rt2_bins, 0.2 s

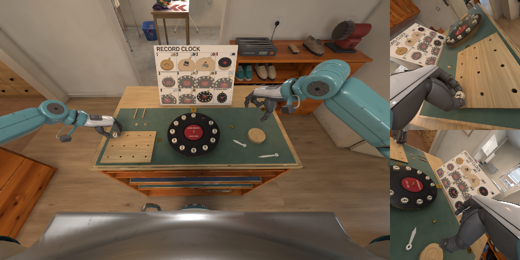R 472 -234 176, 1 0 -100, 86 51 1, 47, tips 15 5 124, 15 89 124, 6 43 74. L 462 380 35, 0 0 -100, -53 85 0, 16, tips 15 -29 125, 25 -59 126, 6 -60 126. Base. Head 0 55. Camera 121 0 551, 57 0 -82, 0 -100 0

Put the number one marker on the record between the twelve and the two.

0 128 128 128 128 128 128 131 128 128 128 128 128 128 128 128 128 128 128 128 128 128 128 253 128 125 127 127 126 127 128 129 127 128 128 128 128 128
